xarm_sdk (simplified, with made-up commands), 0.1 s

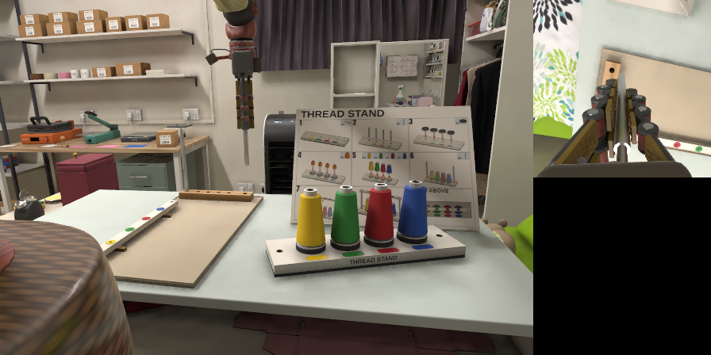R 818 -115 1035, 0 0 -100, -98 -20 0, 10. Base. Camera -169 -351 1142, 95 18 -25, 17 -98 -3
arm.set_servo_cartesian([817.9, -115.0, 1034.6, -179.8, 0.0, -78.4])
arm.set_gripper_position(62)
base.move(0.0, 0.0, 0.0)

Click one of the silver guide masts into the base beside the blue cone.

arm.set_servo_cartesian([776.3, -145.1, 1054.0, -180.0, 0.3, -77.9])
arm.set_gripper_position(0)
